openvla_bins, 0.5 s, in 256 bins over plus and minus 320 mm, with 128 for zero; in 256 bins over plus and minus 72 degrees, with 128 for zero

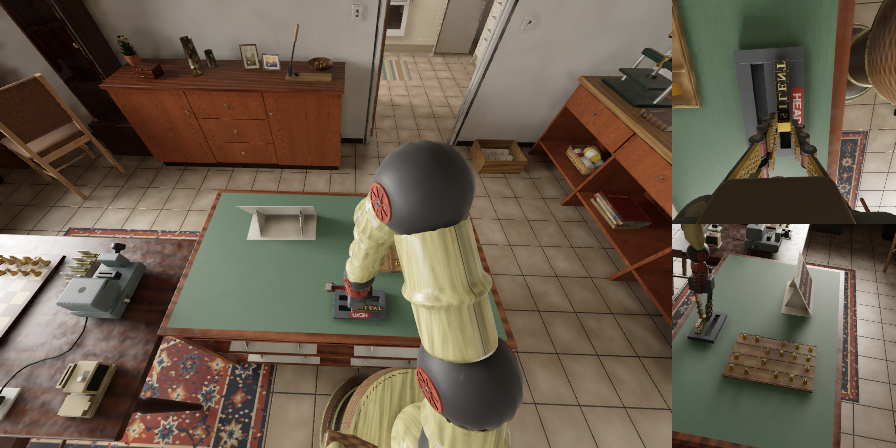R 64 288 896, 1 56 83, -4 83 -56, 19. Base. Camera 940, 0 -59 -80

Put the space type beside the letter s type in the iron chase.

128 128 128 124 127 128 26 128 128 128
